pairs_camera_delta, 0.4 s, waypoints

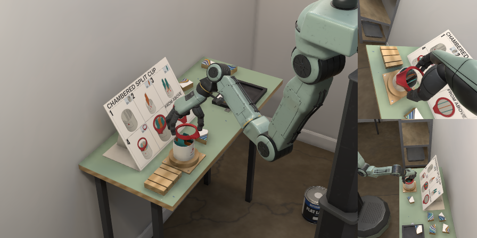R 32 37 2039, 3 79 61, -99 9 -8, 82, tips 20 8 149, 31 110 150, 7 109 150, -13 52 67. Camera 1390, -2 -80 -60

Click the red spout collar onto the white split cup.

position x=-9 y=+23 z=+0 rotation rx=-1.4 ry=-13.1 rz=-9.3 grip=-15 thumb thumb_x=+3 thumb_y=+39 thumb_z=-6 index index_x=-1 index_y=-20 index_z=+0 middle middle_x=+0 middle_y=-20 middle_z=-2 ring ring_x=+0 ring_y=+0 ring_z=+0
